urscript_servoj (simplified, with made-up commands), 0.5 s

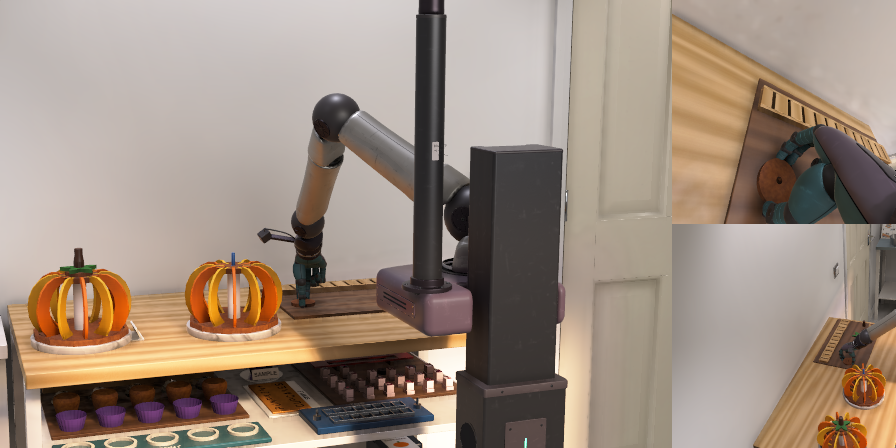R joints -41 60 -30 86 -12 12 62, 647 154 23, 0 0 -100, 94 -35 0, 53, tips 15 11 124, 24 77 126, 6 81 125, -10 40 66, -21 39 60. Torso joints 771. Base. Camera -1805 968 637, 93 -34 -17, -34 -94 0
servoj([-0.7084, 1.0454, -0.5177, 1.5075, -0.2037, 0.2110, 1.0795])
rq_move(114)
set_thumb([0.015, 0.011, 0.124])
set_index([0.024, 0.077, 0.126])
set_middle([0.006, 0.081, 0.125])
set_ring([-0.010, 0.040, 0.066])
set_little([-0.021, 0.039, 0.060])
set_torso([0.771])
set_base([0.000, 0.000, 0.0000])

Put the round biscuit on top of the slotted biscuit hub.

servoj([-0.7052, 1.0459, -0.5129, 1.5064, -0.2041, 0.2141, 1.0766])
rq_move(160)
set_thumb([0.015, 0.020, 0.124])
set_index([0.024, 0.073, 0.126])
set_middle([0.006, 0.077, 0.125])
set_ring([-0.010, 0.040, 0.060])
set_little([-0.021, 0.039, 0.056])
set_base([0.000, 0.000, 0.0001])
